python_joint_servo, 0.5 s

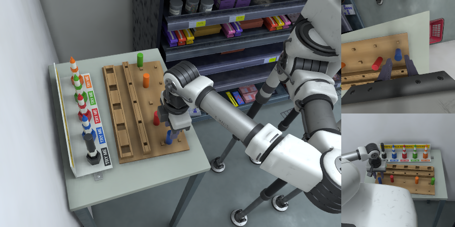R joints -69 99 87 132 81 86 114, 594 12 84, 0 0 -100, -5 100 0, 34. Torso joints 637. Base. Camera 787 392 776, -25 -52 -82, -95 28 11
arm.servo_j([-1.197, 1.729, 1.516, 2.302, 1.412, 1.507, 1.988])
arm.gripper.move(0.034)
torso.move(0.637)
base.move(0.000, 0.000, 0.000)

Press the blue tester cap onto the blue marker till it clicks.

arm.servo_j([-1.193, 1.707, 1.566, 2.309, 1.461, 1.485, 1.980])
